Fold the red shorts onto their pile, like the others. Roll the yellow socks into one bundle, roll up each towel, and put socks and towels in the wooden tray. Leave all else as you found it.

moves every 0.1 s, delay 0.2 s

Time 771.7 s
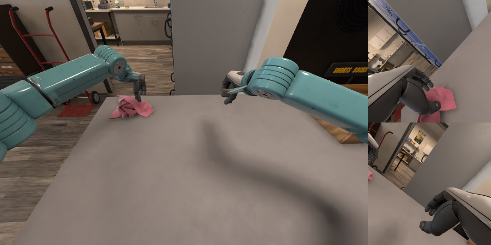C543 R537572363490594533500466594025t515527624i521567626m505567625e605552288 L452588389501600505490505401037t515479624i521427626m504426625e412545299 E500543

hold
L500505501500497500500
L501510502499494500500
L502517504499491500500
L503521505499489500500
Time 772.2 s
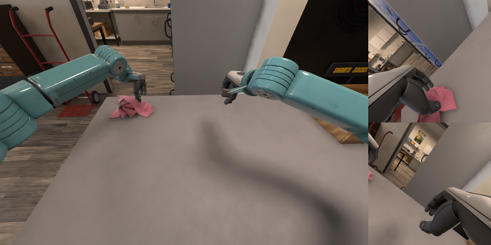C543 R537572363490594533500466594025t515527624i521567626m505567625e605552288 L452589389501600505493505400037t515479624i521427626m504426625e414546300 E500543

L503523505499487500500
L503522505499487500500
L502518504499490500500
L501512503499493500500
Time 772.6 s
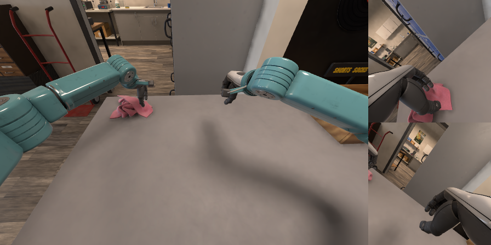C543 R537572363490594533500466594025t515527624i521567626m505567625e605552288 L453598391500600503510503401038t515479624i521427626m504426625e421550301 E500543

L500507501500496501500
hold
hold
hold
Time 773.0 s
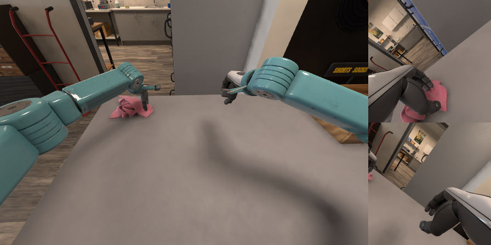C543 R537572363490594533500466594025t515527624i521567626m505567625e605552288 L453603392500600502519502402038t515479624i521427626m504426625e424551302 E500543

L500502501
L499505501
L499509502
L498511503499500499500
